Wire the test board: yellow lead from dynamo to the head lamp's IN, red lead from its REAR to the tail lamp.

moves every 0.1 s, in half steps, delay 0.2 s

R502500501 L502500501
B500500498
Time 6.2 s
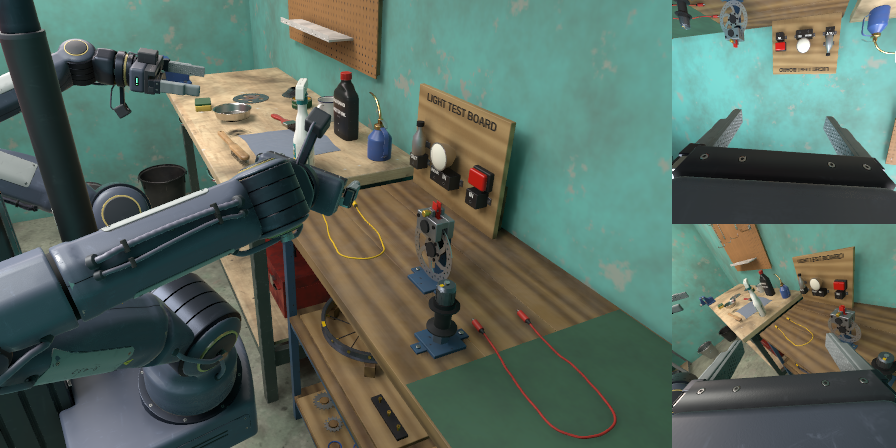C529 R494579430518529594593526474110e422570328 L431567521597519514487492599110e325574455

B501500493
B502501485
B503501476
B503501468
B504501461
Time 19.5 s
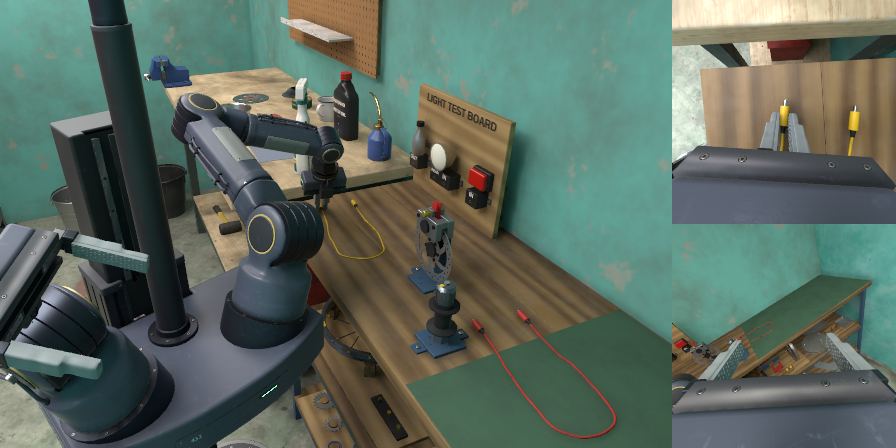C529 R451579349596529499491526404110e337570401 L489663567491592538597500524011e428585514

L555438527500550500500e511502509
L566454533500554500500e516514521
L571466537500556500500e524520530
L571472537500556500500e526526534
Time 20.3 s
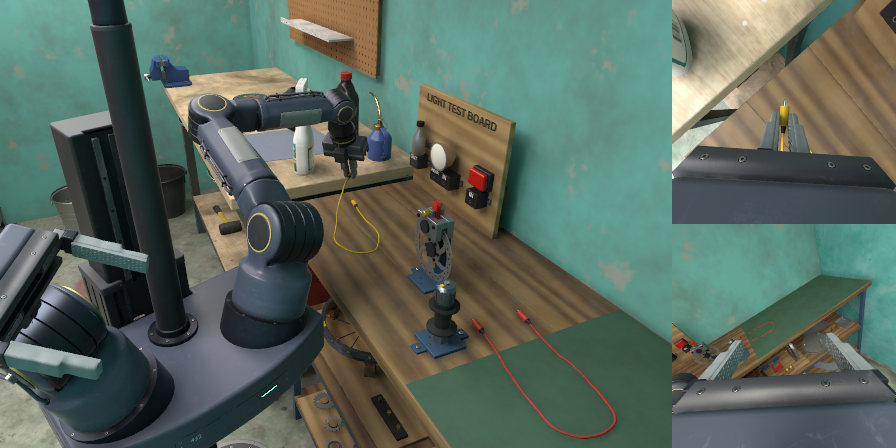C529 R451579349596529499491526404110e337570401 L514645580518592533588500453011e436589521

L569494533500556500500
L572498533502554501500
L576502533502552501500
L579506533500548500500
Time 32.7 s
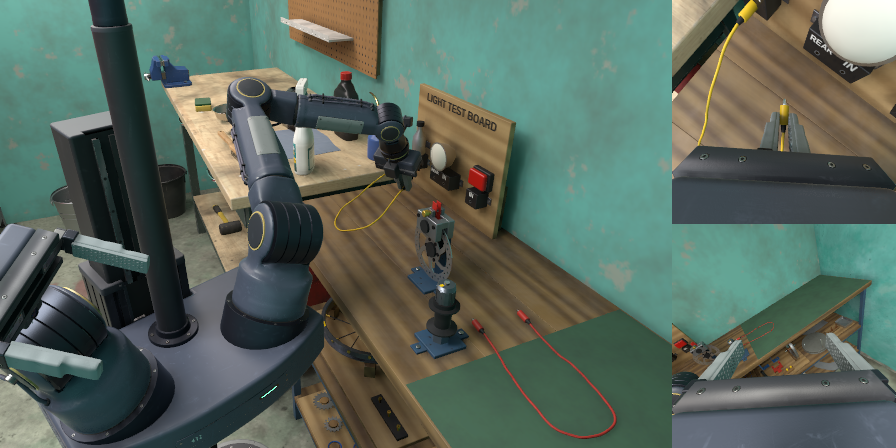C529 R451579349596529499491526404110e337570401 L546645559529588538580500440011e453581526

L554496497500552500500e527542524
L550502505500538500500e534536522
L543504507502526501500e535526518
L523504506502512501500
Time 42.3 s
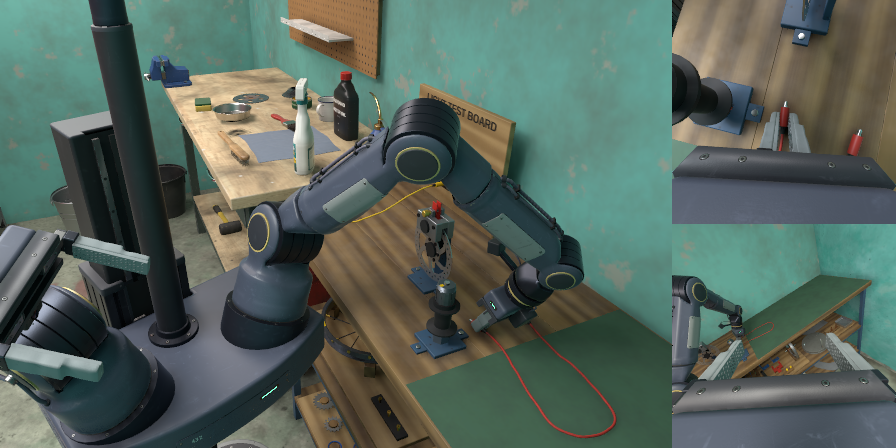C529 R451579348596529499491526404110e337570401 L568665444467587537584509554012e530562418

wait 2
L509484489500504500500
L522468479500508500500
L540446479500514500500
L552434490500518500500
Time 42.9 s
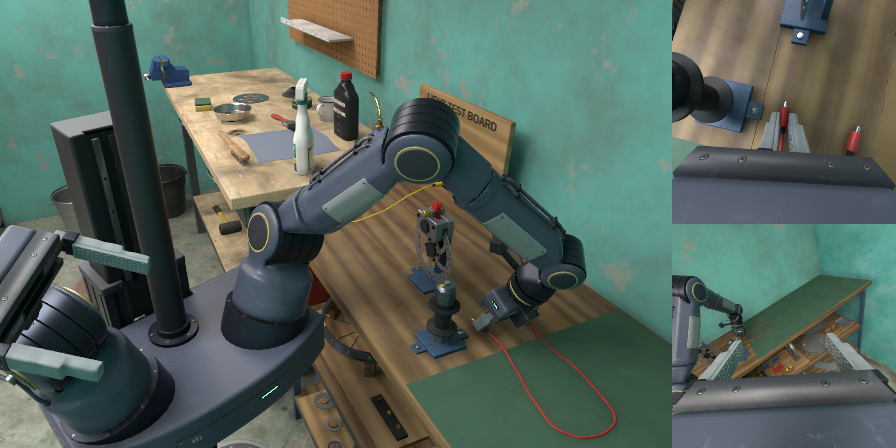C529 R451579348596529499491526404110e337570401 L571662442468587538585509552011e529562418

L553440533501518498500
L551454577501516498500
L543466605500512500500
L538468608500512500500
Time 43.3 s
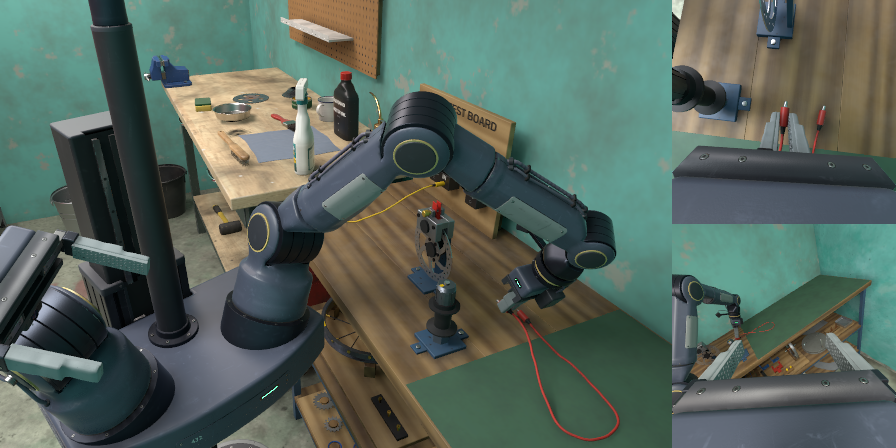C529 R451579348596529499491526404110e337570401 L580651445472586542590508542011e529560420

L527470612500510497500
L511474613501510498500
L493478616501508498500
L479480614500508500500
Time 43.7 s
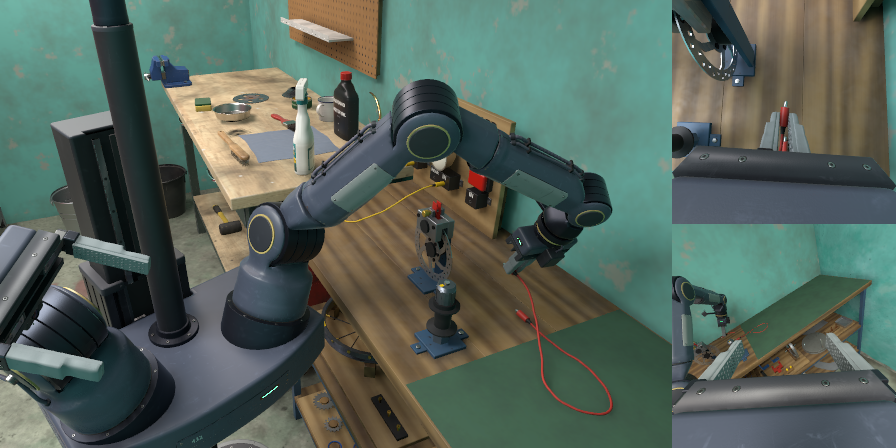C529 R451579348596529499491526404110e337570401 L587645467476587543593508535011e532559430

L467482613
L459482611500504500500
L452486606501504498500
L447486604
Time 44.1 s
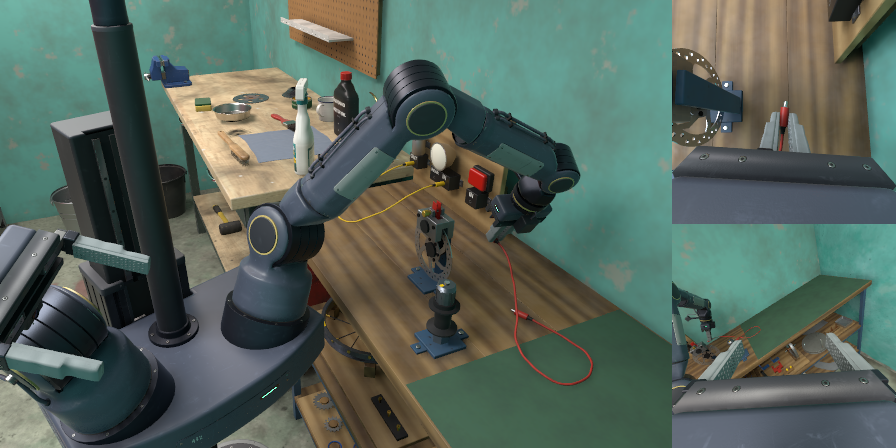C529 R451579348596529499491526404110e337570401 L582641491478587544595508531011e531554440

L441488601500502500500
L440490598500502500500
L437490596
L433490598
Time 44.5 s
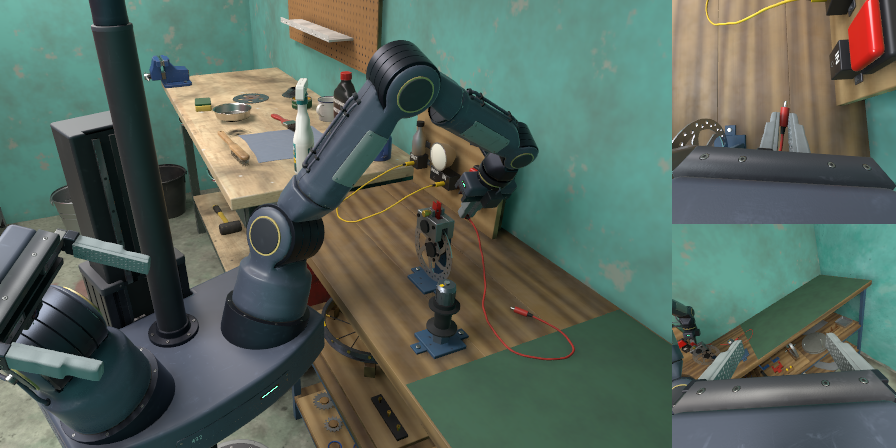C529 R451579348596529499491526404110e337570401 L570639514480587545596508528011e525548453

L434492596500504500500
L436492595500506500500
L434492596501508498500
L435492599501512498500
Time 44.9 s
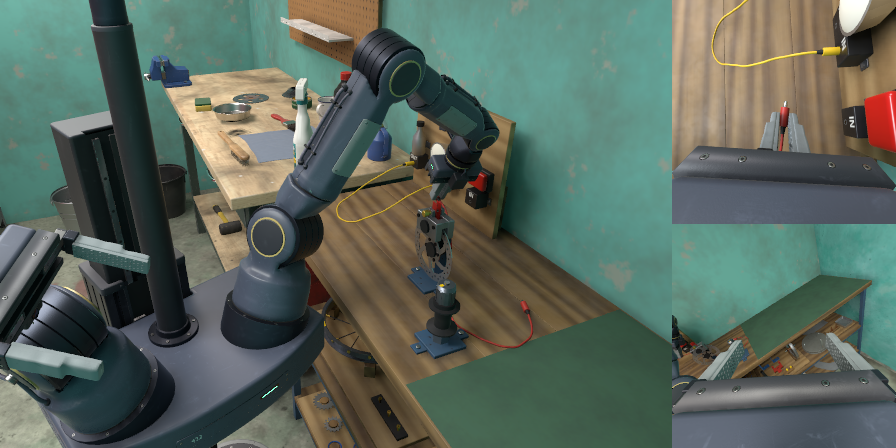C529 R451579348596529499491526404110e337570401 L557637534481587545596508526011e520546462

L438494599501520498500
L442498597501526498500
L454500591501538498500
L467502579500550497500
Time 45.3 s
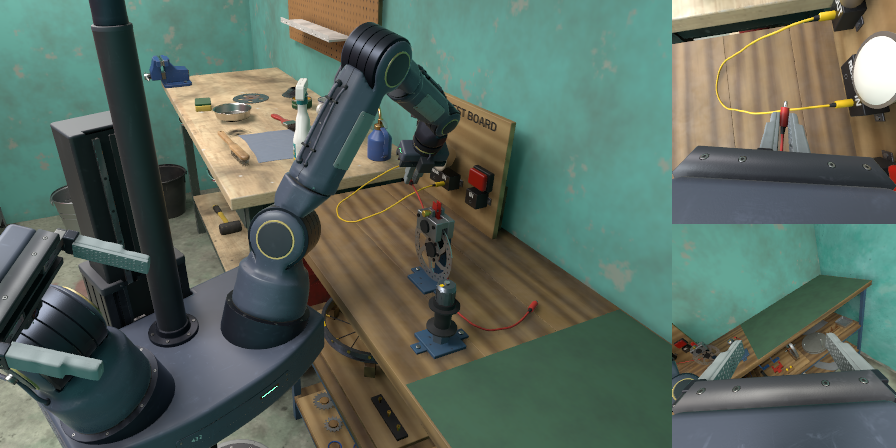C529 R451579348596529499491526404110e337570401 L544637555488587548599507514011e516545470

L482502560500556497500
L497504536500558497500
L514508514500558497500
L520508504500558497500
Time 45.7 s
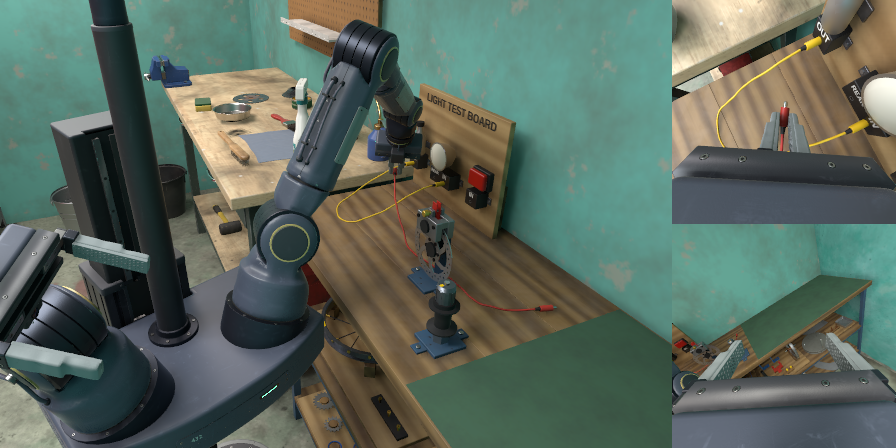C529 R451579349596529499491526404110e337570401 L539637567504587549598505482011e513545476

L525510497500558497500
L528510494500558497500
L532510495498558499500
L535510495497560497500
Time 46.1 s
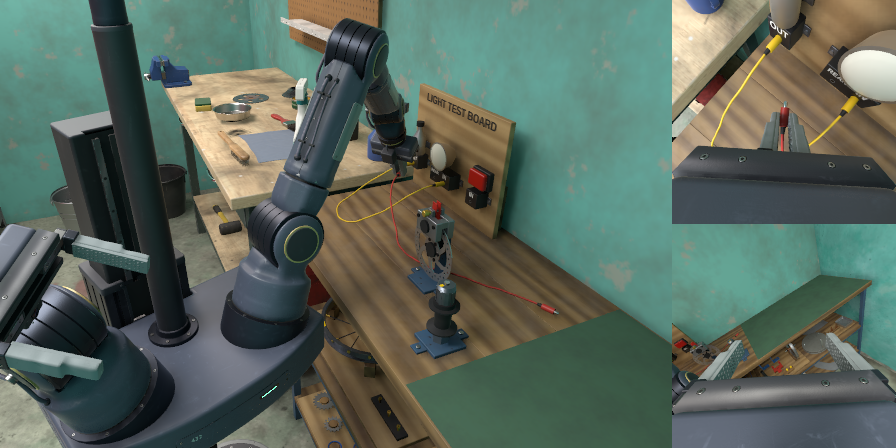C529 R451579348596529499491526404110e337570401 L544640568527587541580503441011e509545482

L541512497497558497500
L543514501498552499500
L543512507498540499500
L536510509498526499500
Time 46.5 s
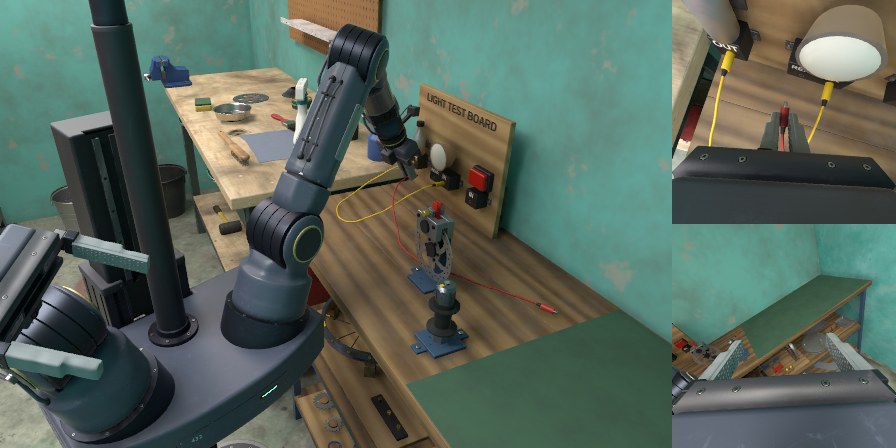C529 R451579349596529499491526404110e337570401 L552643568541587525551501414011e511549489

L523504506500514500500
hold
hold
hold
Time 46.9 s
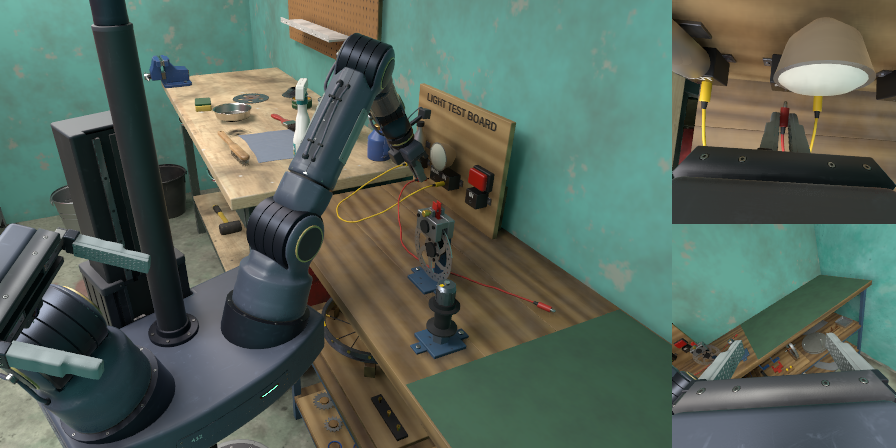C529 R451579349596529499491526404110e337570401 L557644570544588519540500408011e514553493

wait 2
L500498497
L499498494
hold
L500500497
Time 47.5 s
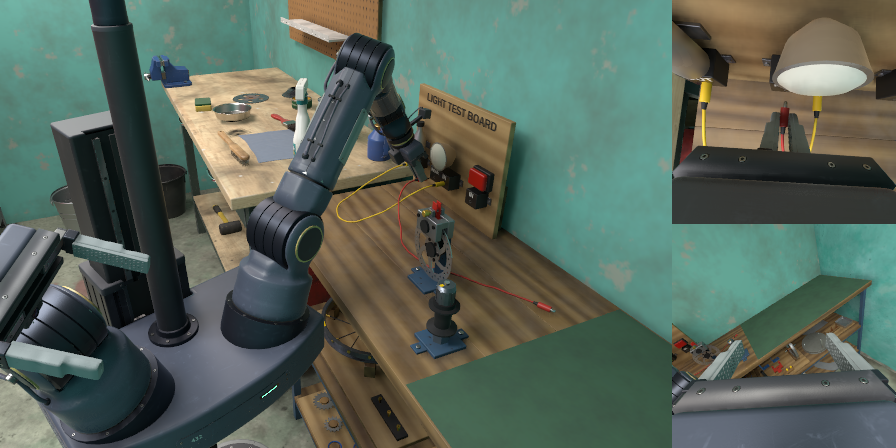C529 R451579349596529499491526404110e337570401 L557644570544588519540500408011e514553493

hold
hold
L510498503
L519500508499498502500
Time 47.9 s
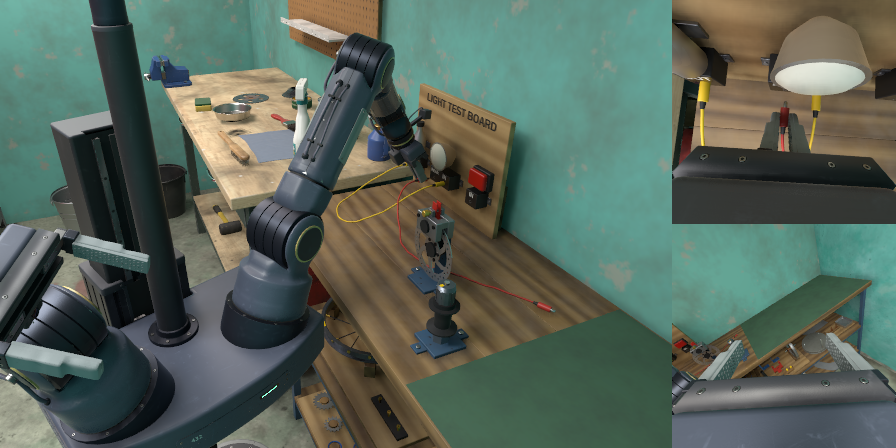C529 R451579349596529499491526404110e337570401 L557644569544588519540500408011e513553493

L524500509
L521498509500500500500
L518498507
L518498507
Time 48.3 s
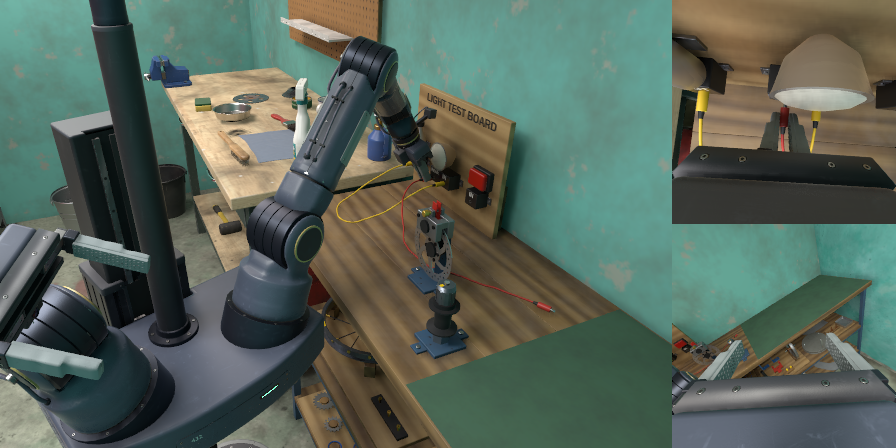C529 R451579349596529499491526404110e337570401 L561644571543588519541500409011e516555494

L522498508
L524498509
L522498508
hold
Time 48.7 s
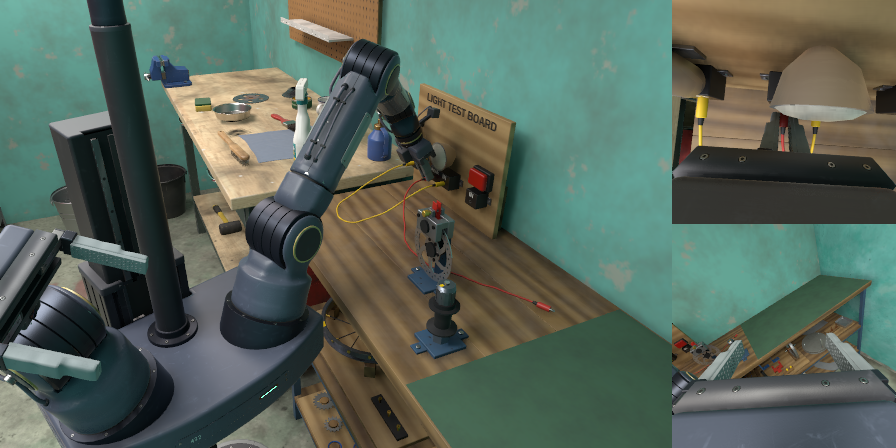C529 R450579348596529499491526404110e337570401 L563644572542589518540500408011e517556495

hold
L504498501
L497498497
L495498496
hold
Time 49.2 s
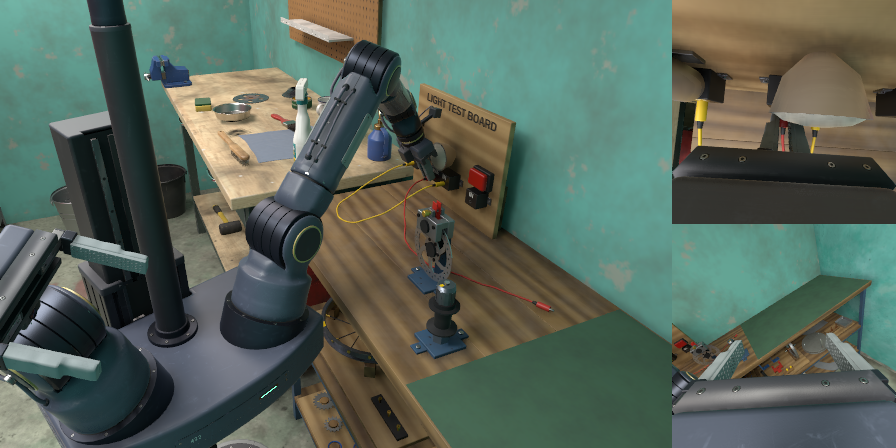C529 R451579348596529499491526404110e337570401 L563644572543588519540500408011e517556495

hold
hold
hold
L497498497500500500519
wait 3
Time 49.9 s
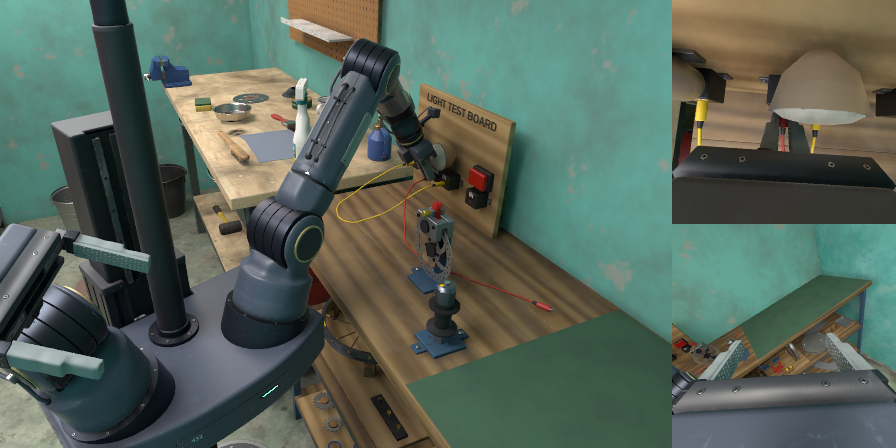C529 R451579349596529499491526404110e337570401 L563644572544588519540500409011e516555495

hold
hold
L495490496
L488472493500504500500
L487458474499512502500
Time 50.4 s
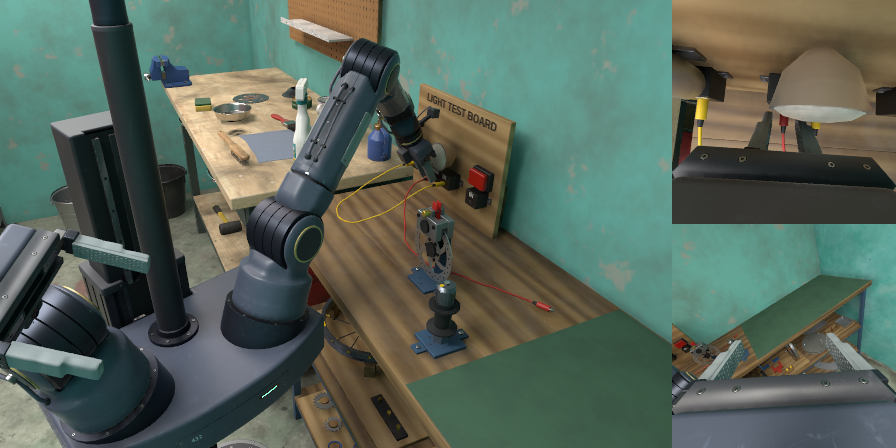C529 R451579349596529499491526404110e337570401 L563644572544588519540500409030e516555495

L494452444499524502500
L508460414500534503500
L518472396499542504500
L526482389499544504500
